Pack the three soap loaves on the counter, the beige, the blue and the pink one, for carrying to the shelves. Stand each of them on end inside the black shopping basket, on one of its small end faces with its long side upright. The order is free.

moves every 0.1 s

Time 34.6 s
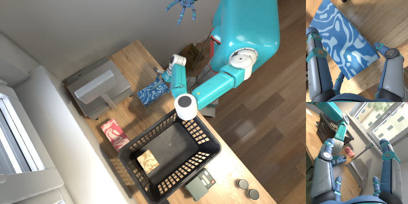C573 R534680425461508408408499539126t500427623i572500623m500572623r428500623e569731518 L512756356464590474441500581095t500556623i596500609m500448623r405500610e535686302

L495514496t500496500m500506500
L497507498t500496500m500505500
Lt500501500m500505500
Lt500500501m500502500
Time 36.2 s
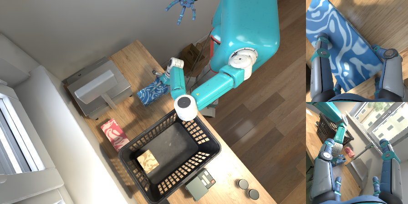C573 R534680425461508408408499539126t500427623i572500623m500572623r428500623e569731518 L510760355464590474441500581083t500551623i584500618m500454623r420500620e536688302

L502487499i495500503r504500502
L501476500500500501500e499483500
L505466504499499502500e497479501
L510458508498499503500
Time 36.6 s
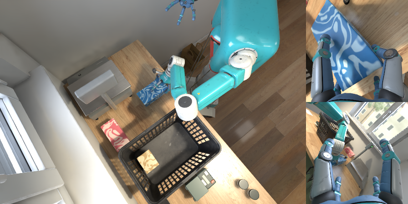C573 R533680425461508408408499539126t500427623i572500623m500572623r428500623e569731518 L511753355464589473441500581083t500550623i579500620m500454623r424500622e535683301

L512456509498500503500
L508458506498500503500
L497465497498500503500
L485472489498500503500
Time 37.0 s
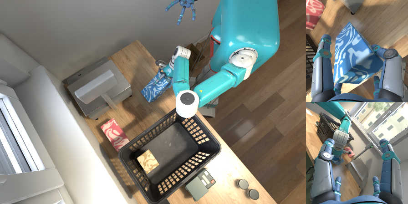C573 R533680425461508408408499539126t500427623i572500623m500572623r428500623e569731518 L513737357460587471441500581083t500551623i579500621m500454623r424500622e535675302

L477479482499500503500
L473484479499500503500
L470490478498500502500
L470494478498500502500
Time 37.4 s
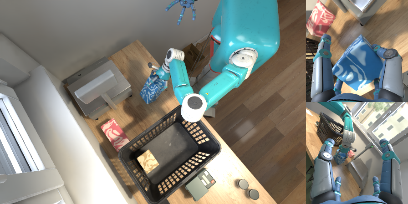C573 R534680425461508408408499539126t500427623i572500623m500572623r428500623e569731518 L501731349458585469441500581083t500551623i579500621m500454623r424500622e540670296

L475498480499500502500
L481497485499500502500
L490490492
L497481497
